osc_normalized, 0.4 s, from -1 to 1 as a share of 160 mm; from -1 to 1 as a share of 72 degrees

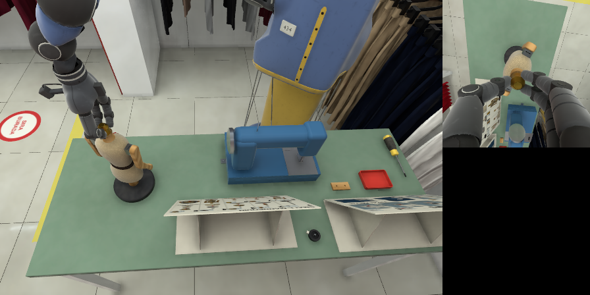R 901 -269 355, 0 -1 -100, -76 -65 0, 16, tips 0 -20 175, 15 18 177, -15 19 177. Base. Camera 1094 238 904, -49 -30 -82, -55 83 3

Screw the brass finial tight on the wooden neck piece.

[0.003, -0.006, -0.001, 0.000, -0.006, -0.603, 0.99, 0.000, 0.000, 0.000, 0.000, 0.000, 0.000, 0.000, 0.000, 0.000, 0.000, 0.000, 0.000]
